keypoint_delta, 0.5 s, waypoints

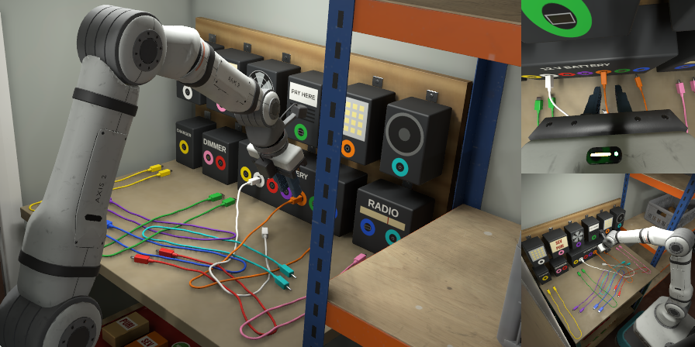R 82 574 1258, 33 88 35, 72 0 -69, 25. Camera 667, 2 40 92, 100 -4 0

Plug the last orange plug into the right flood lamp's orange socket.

R572527445479498511490498525
